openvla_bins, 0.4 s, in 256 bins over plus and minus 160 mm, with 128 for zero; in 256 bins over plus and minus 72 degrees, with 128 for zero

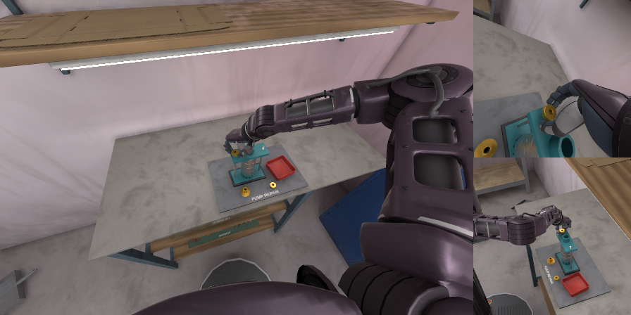R -5 -18 567, 1 62 78, -81 -45 37, 32, tips 13 17 104, 20 62 106, 5 61 105, -8 35 52, -18 34 48. Base. Head -7 52. Camera 1523, 0 -62 -78

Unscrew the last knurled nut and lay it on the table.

128 127 128 128 174 187 100 128 128 128 128 127 128 128 128 128 128 128 129 128 127 128 128 128 128 128 128
